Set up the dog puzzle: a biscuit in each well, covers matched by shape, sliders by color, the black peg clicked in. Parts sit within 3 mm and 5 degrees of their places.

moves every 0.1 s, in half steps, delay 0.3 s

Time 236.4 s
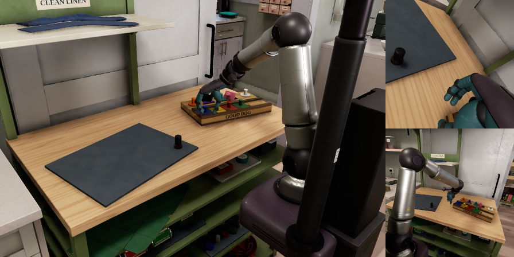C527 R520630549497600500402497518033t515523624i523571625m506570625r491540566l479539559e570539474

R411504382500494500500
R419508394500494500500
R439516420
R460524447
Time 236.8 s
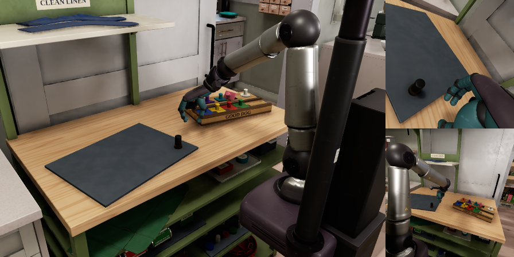C527 R504631530497600500401497515033t515523624i523571625m506570625r491540566l479539559e572536464

R481520470
hold
hold
R501500498
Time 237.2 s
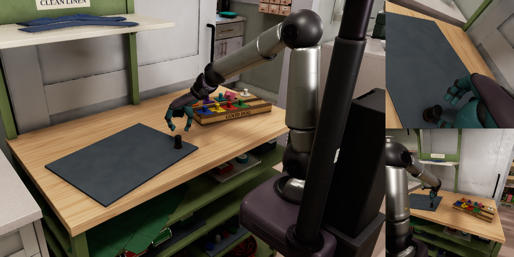C527 R495633518498600500401498513033t515523624i523571625m506570625r491540566l479539559e572536461

hold
hold
hold
hold
R504500501
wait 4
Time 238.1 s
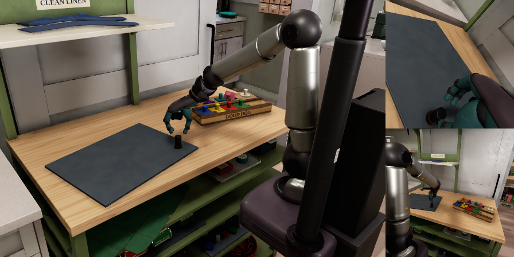C527 R494635517497600500401497513033t515523624i523571625m506570625r491540566l479539559e572536461

R502510501
R502522501
R502532501
R502534501e481504512
R504528501
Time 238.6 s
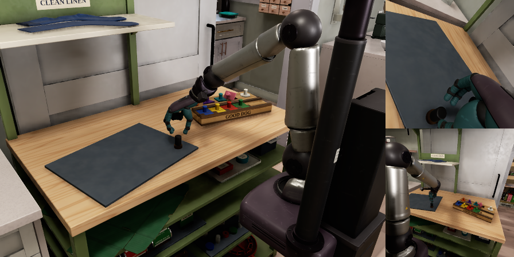C527 R494635517497600500401497513033t515523624i523571625m506570625r491540566l479539559e572536461

R502522499t500506500i500495500m500495500
R502514499i500489500m500490500
R502508499m500495500
Rt500504500i500496500m500495500
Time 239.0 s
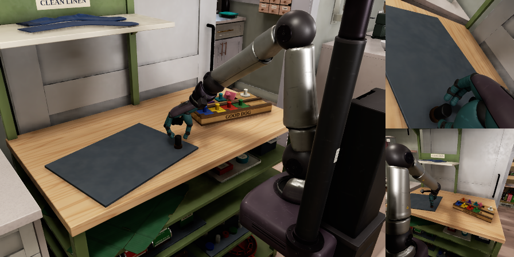C527 R494641517497600500401497513032t515523624i523571625m506570625r491540566l479539559e569536463

Rt501508498i500498499m500497499
Rt502524491i498491496m500489495r500500498l500501498
Rt504537483i497482493m499483491r500500497l500500497
Rt504535484
